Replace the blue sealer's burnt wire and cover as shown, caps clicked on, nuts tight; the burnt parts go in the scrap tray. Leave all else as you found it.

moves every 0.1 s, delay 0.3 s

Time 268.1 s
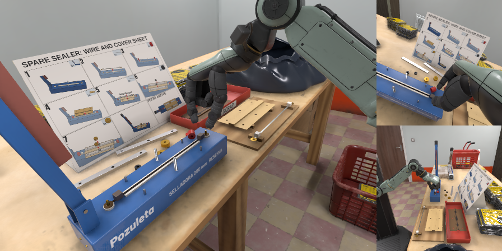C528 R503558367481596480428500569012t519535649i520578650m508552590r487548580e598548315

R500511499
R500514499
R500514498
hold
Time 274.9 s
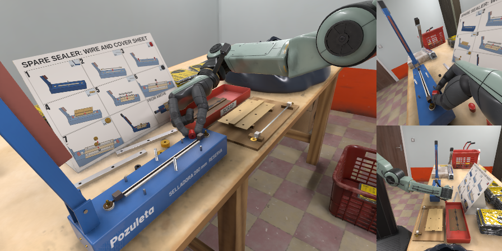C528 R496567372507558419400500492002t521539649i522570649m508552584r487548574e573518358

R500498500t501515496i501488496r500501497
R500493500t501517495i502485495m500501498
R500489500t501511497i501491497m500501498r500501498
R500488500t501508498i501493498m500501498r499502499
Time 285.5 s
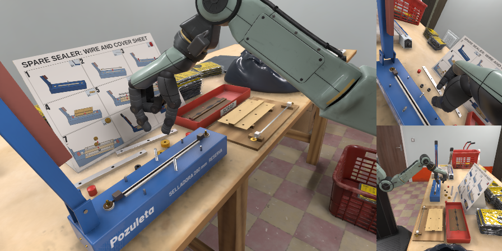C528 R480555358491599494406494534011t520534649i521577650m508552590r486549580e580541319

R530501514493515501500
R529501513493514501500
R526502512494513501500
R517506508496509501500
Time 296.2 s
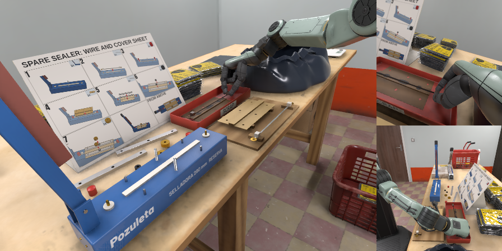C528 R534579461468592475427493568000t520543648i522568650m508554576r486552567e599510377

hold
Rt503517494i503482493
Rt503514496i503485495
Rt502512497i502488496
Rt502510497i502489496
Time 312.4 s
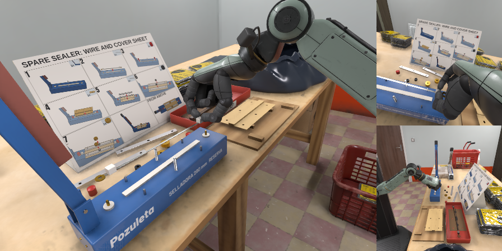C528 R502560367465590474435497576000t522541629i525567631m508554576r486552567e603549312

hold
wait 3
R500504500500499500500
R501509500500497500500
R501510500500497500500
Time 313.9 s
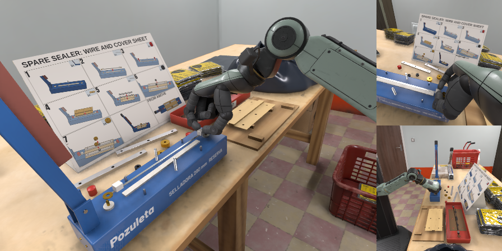C528 R502567366466590472432497573000t522541629i525567631m508554576r486552567e605550310

hold
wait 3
R500502500503499498500
R500503499505499497500
R500502499503500498500
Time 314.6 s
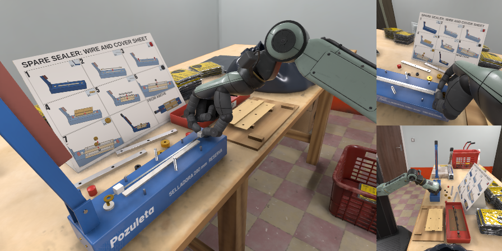C528 R502568366466590472432497573000t522541629i525567631m508554576r486552567e606550310

R500501500
hold
hold
Rt502510495i501490494
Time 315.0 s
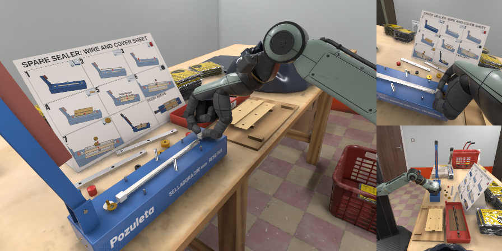C528 R502569366469592476432496573000t522541629i525567631m508554576r486552567e605550310

Rt502508496i501491495
Rt502507497i501492496
Ri501493496
Rt502506498
Rt502505498i501494497
hold
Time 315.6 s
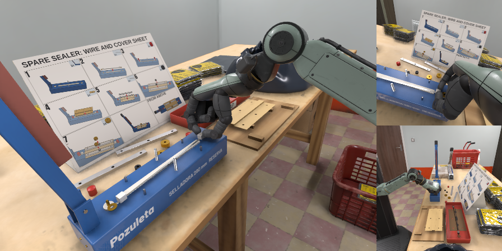C528 R502569366469592476432496573000t522541629i525567631m508554576r486552567e605550310

hold
Rt501503499i501497498
Rt499500500i500500499
Rt500499500i500501500
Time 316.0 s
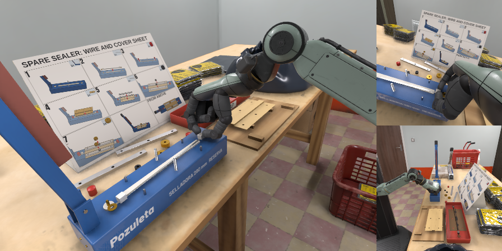C528 R502569366469592476432496573000t523541629i525567631m508554576r486552567e605550310

hold
Rt500499500i500501500
Rt500498500i500502500
Rt500495500i499505500m500500501r500500501
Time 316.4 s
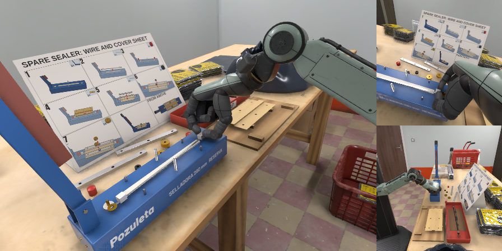C528 R502569366469592476432496573001t523541629i525568631m508554576r486552567e605550310

Rt500494500i499508500m500499506r500498505
Rt500496500m500498509r500499506
Rt499500500m500498509r500499506
Rm500500507r501499506
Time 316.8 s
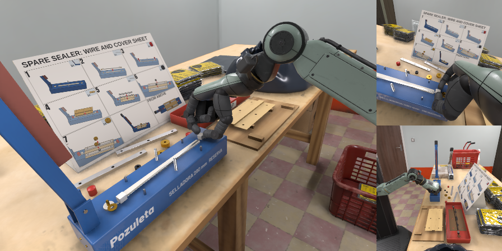C528 R502569366469592476432496573005t523538629i524570631m508554576r486552568e605550310

Rt500501500m500501505r501498505
Rr500498504
hold
hold
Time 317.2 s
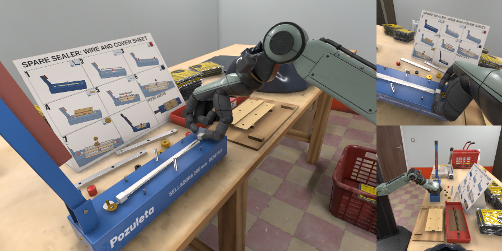C528 R502569366469592476432496573010t522535629i524577631m508552586r486550575e605550310

R500490499500500499500t500499500i500501500r500500501
R499480498
R495474495501500499500
R491473489502500498500
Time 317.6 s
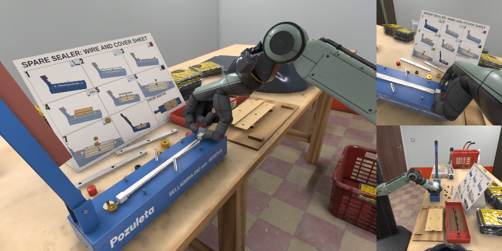C528 R502569366469592476432496573010t522536629i524577631m508553589r486548579e605550310

R484477480503500497500
R478485471505500496500
R472492465506499495500
R469497460506499494500
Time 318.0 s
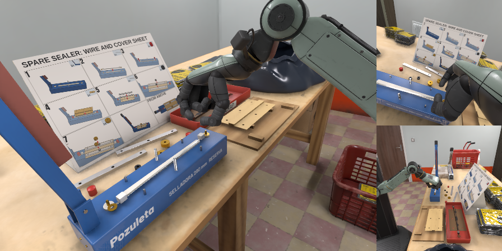C528 R499558363471593478432496573011t522535629i524578631m508553589r486548580e601549312

R468499458506500494500
R468500458507500494500
R467499458507500494500
R468500459506500494500
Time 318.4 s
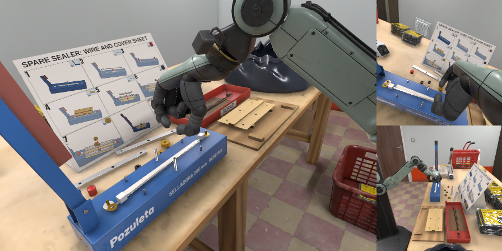C528 R487555347479597486431496572011t522535629i524578631m508553589r486548580e592547310

R472503463506499495500
R477507470505499496500
R486511481503500497500
R494513492
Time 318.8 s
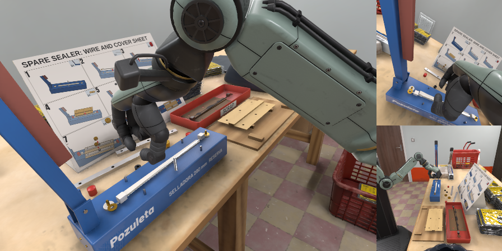C528 R473555330489599496431495572011t522535629i524578631m508553589r486548580e579543304

R499509498
hold
hold
R500500500
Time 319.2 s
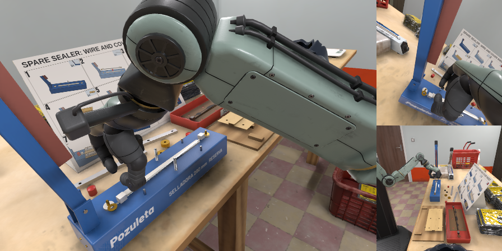C528 R467560323493600501431495572011t522535629i524578631m508553589r486548580e573541300

hold
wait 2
R498507498
R496513496500499500500
R497514496
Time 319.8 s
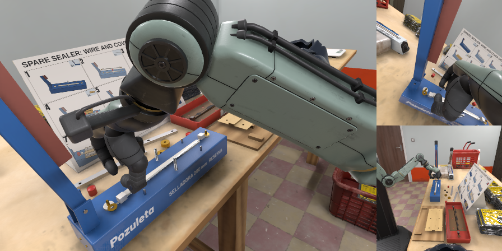C528 R467561323493600500431495572011t522535629i524578631m508553589r486548580e574541300

R498513498
R499512499
R500511499
hold
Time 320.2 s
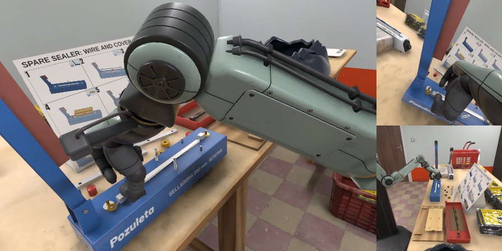C528 R466565322493600500430495571011t522535629i524578631m508553589r486548580e575541300

R500502500
R500500500
hold
Rt500502500i500498500
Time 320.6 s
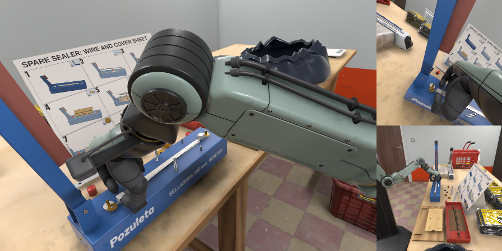C528 R466570322493600500430495571011t522535629i524578631m508553589r486548580e576542300

Rt500505500i500495500
Ri501495500
Ri501494500
Ri501494500
Rt500501500i500495500
Rt500502500i500494500
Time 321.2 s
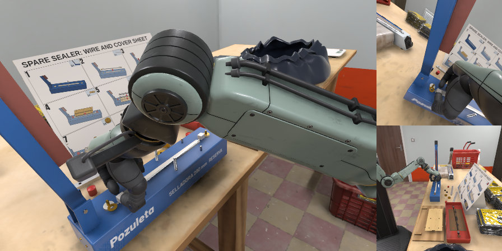C528 R466570322493600500430495571006t522539629i524574631m508553589r486548580e576542300

Rt500504500i500499500
Rt500502498i500498498r500500499
Rt500505496i501495496m500500497r500500497
Rt501508495i502491494m500500496r500500496
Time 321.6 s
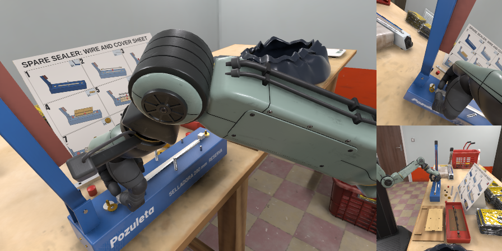C528 R466570322493600500430495571001t522540629i524568631m508553589r486548580e576542300

Ri502491495r500500496
Rt501509496i502490495m500500496r500500496
Rm500500496r500500497
Rm500500496r500501497
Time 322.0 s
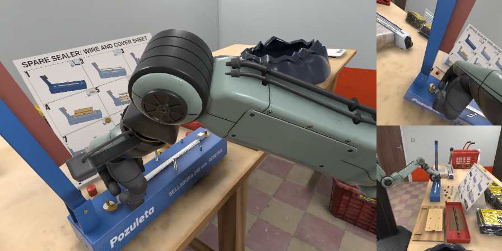C528 R466570322493600500430495571000t522541628i525567631m508553587r486548577e576542300

Rt501509496m500500496r500501497
hold
R500499500m500500497r500501497
R500496500499500501500m500500497r500501497
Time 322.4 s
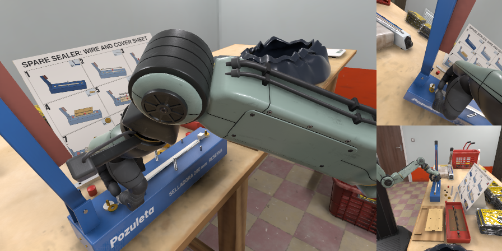C528 R466570322493600500430495571000t522541628i525567631m508553582r486549573e576542300

R500493501498500502500
R501493501497500502500m500501498r500502498
R500494501497500502500
R497496503498502501500
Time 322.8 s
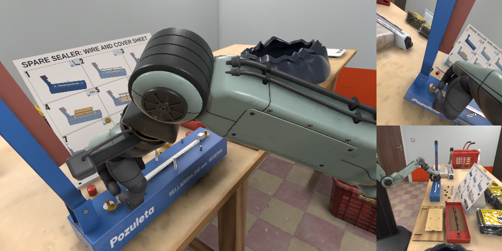C528 R466569322492600500430495571000t522541628i525567631m508553578r486550569e576542300

R495498505499503500500
R496499503500502500500
R498500501500501500500
hold
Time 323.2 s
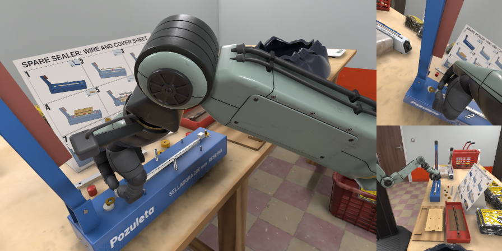C528 R465566322489599496431495572000t522541628i525567631m508554576r486552567e576542301

hold
hold
hold
hold
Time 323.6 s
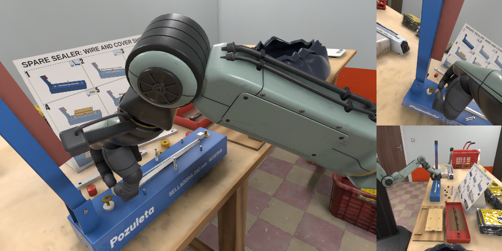C528 R464566323489599496432496574000t522541628i525567631m508554576r486552567e574541301

R500501500
R500503500501500499500
R499504500502500499500
R499503500502501499500
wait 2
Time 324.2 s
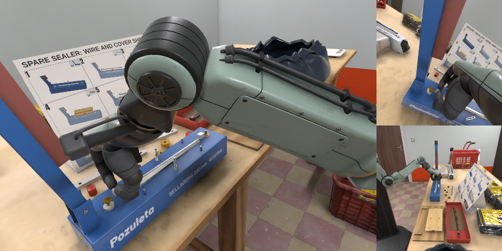C528 R464567323490599497432496573000t522541628i525567631m508554576r486552567e574541301

R500500500
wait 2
R500503500501500499500
R500505500502500499500
R500504499502500499500
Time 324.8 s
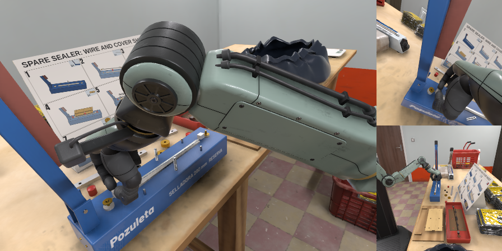C528 R464568323491600498433495574000t522541628i525567631m508554576r486552567e574541300

hold
hold
hold
hold
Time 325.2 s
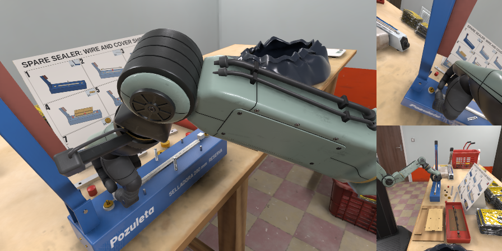C528 R464569323492600500433495574000t522541628i525567631m508554576r486552567e574541300

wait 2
Rt501507497i502491495
Rt501506498i501492496
Ri501493496
Rt501505498
Ri501494496
Rt501504499i501494497
hold
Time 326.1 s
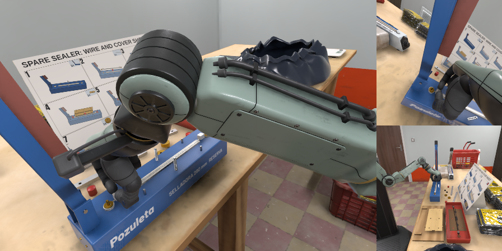C528 R464569323492600501433495574001t522541629i525567631m508554576r486552567e574541300

Ri501495497
Rt501503499i501496498
Rt500501499i500499499
Rt500499500i500501500
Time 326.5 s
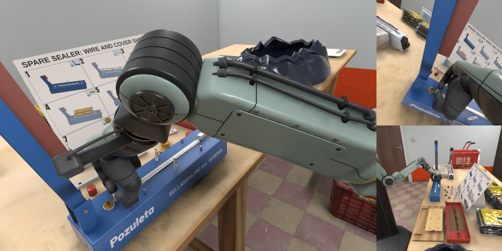C528 R464569323492600501433495574001t522541629i525567631m508554576r486552567e574541300

hold
Rt500499500i500501500
Rt500498500i500501500
Rt500496500i499503500
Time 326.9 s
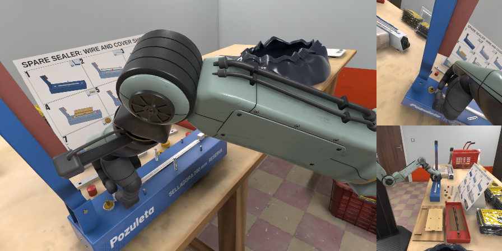C528 R464569323492600501433495574002t522540629i525568631m508554576r486552567e574541300

Rt500494500i499508500m500499504r500498503
Rt500496500i499508500m500499507r500497507
Rt500499500m500500507r500497508
Rt500501500m499500507r500498507
Rm499500506r500500506
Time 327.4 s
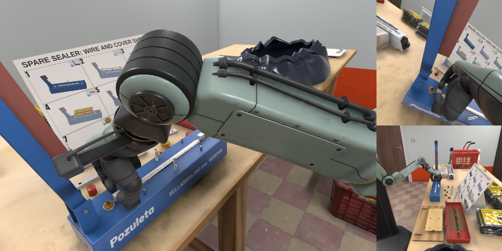C528 R464569323493600501433495574009t522535629i524573631m508553578r486551569e574541300

Rt500501500i500500499m500499505
Rm500500502r500500502
Rm500500502
R500498500
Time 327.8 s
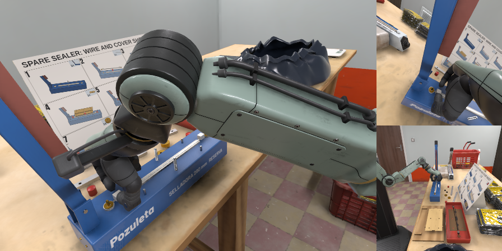C528 R464569323493600501433495574011t522535629i523577631m508553587r486548578e574541300

R500490500
R501480501
R503472503500499500500
R506468507500498499500
R511471515500497498500
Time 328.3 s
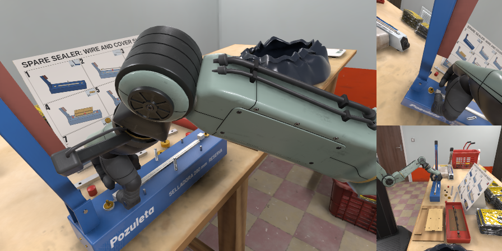C528 R464568323492600501433494574010t522536629i523577630m508553589r486548579e573540300

R517477522500496497500
R522486527500495496500
R524492530500495496500
R521495526500496496500
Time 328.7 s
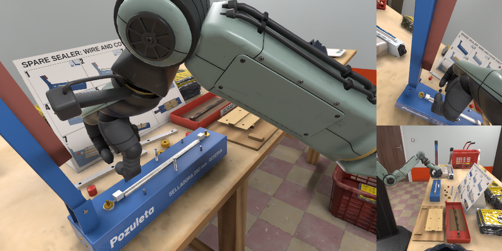C528 R467555327493600501431495572010t522536629i523577630m508553589r486548579e571539302

R515497518500497497500
R508499509
hold
hold
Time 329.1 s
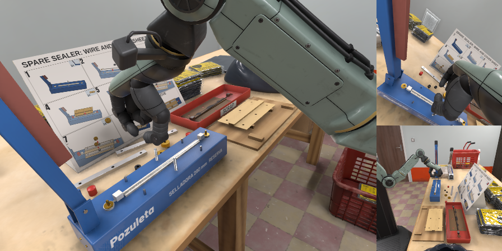C528 R477550338498600500426499567010t522536629i523577630m508553589r486548579e574540307

hold
Rt500499502i499501503
Rt501492509i498511512
Rt500475519i496529519
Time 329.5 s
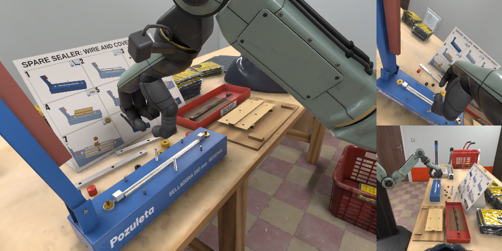C528 R479550340500600500425500566010t522536629i523577630m508553589r486548579e575541308

Rt501464518i497540514
Rt498463509i499533505
Rt497477501
Rt497488498i501506499
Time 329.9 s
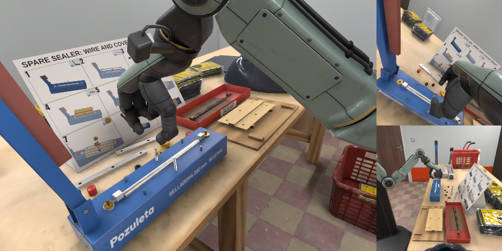C528 R479550340500600500425500566038t523519644i520599648m508553590r486548579e575541308

hold
hold
R492501501500493500500t500504501i500497501
R483502502500486500500t500508501i499493502
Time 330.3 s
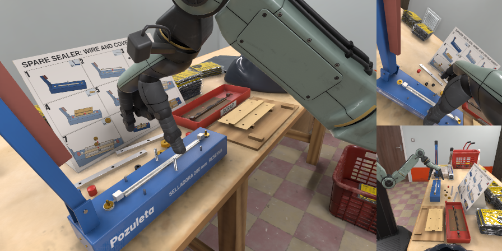C528 R479550340500600500425500566081t520488648i520624649m508553590r486548579e575541308

R480503503500484500500t500511501i499490502
R480503503500483500500t500511500i500489501
R480503502500483501500t499510500i500489500
R479502503500483501500t500510499i500491499
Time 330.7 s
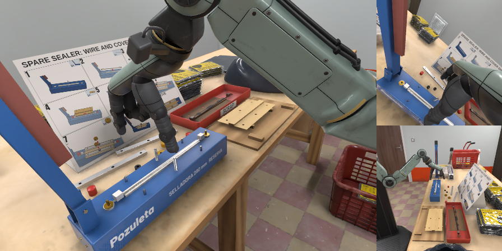C528 R474551341500600500417500555073t520494649i520620650m508553590r486548579e573540310

R479502503500483501500t500510500i500491500
R479503503500483501500t500511500i500491500
R480503502499483501500t500511500i500490500
R479502502499483501500t500510500i500490500
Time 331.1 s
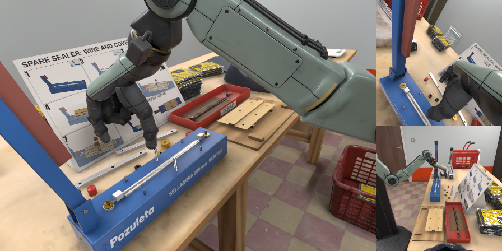C528 R465552342501600501405500532053t520507649i519605650m508553590r486548579e568536314

R479502503500483501500t500509500i500489500
R480503503500483501500t500509500i500489500
R481504502500484501500t500509500i501489500
R481504502500485501500t500508500i500494500
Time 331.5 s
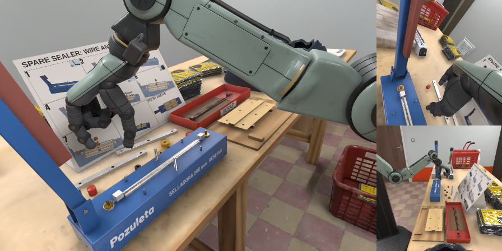C528 R456554343501600500400501506034t520520649i520593650m508553590r486548579e561531319

R483505503500486500500t500503500i500495500
R484506503500487501500t500499500i500498500
R486508502500489501500t500502499i500494499m500500499
R489510501500491501500t500502500i500499500m500499500
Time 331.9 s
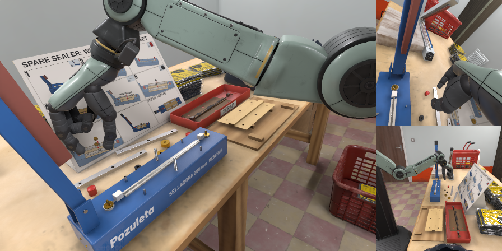C528 R448556344501600500402501482018t519530649i520582650m508553590r486548579e554524324

R491510501500493501500m500500501
R493511501500495500500i500502500m500500501
R495512501500496500500
R497513500500496501500
